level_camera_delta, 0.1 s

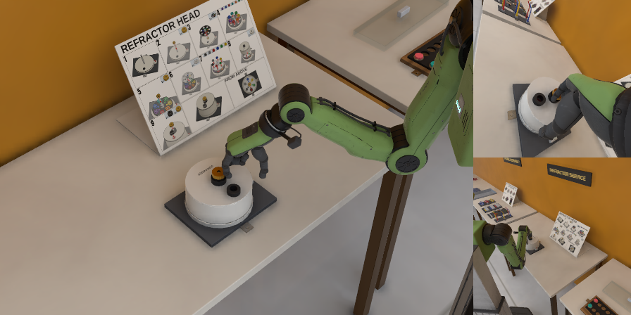R 27 1168 1139, 0 100 0, -100 0 -1, 43, tips 16 4 125, 16 80 126, 6 43 74, -10 41 66. Base. Camera 1286, 1 70 71, 100 -1 0

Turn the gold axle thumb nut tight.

R486501493500497500502t500500500i501507500m500500500r500500500 B500500500
